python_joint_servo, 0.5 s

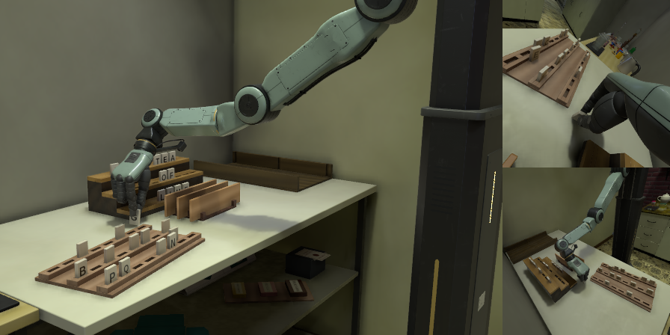R joints -7 46 38 40 -86 -95, 688 211 49, -1 5 -100, -15 99 5, 0, tips 20 40 149, 22 63 150, 8 53 78, -13 51 69. Torso joints 647. Base. Camera -456 1198 477, 59 -78 -20, -80 -60 1
arm.servo_j([-0.124, 0.800, 0.663, 0.699, -1.507, -1.657])
arm.gripper.move(0.000)
arm.move_thumb(0.020, 0.040, 0.149)
arm.move_index(0.022, 0.063, 0.150)
arm.move_middle(0.008, 0.053, 0.078)
arm.move_ring(-0.013, 0.051, 0.069)
torso.move(0.647)
base.move(0.000, 0.000, 0.000)

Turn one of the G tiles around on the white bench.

arm.servo_j([-0.162, 0.779, 0.734, 0.607, -1.513, -1.597])
arm.move_thumb(0.021, 0.049, 0.147)
arm.move_index(0.022, 0.061, 0.149)
